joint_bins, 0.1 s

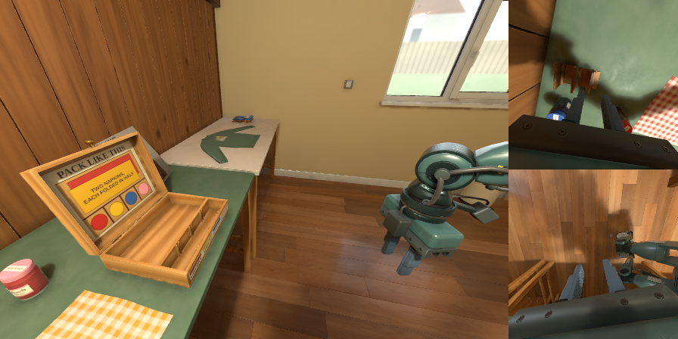R joints -23 126 20 124 -64 67 -48, 358 -300 173, -1 1 -100, -100 0 1, 36. L joints 95 119 -85 66 -96 98 -59, 81 760 144, 0 -1 -100, -10 -100 1, 30. Torso joints 350. Base. Camera 120 -3 507, 88 -3 -46, -4 -100 0

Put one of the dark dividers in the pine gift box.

128 128 128 128 128 128 128 83 129 129 121 127 130 122 127 71 128 128 128 128
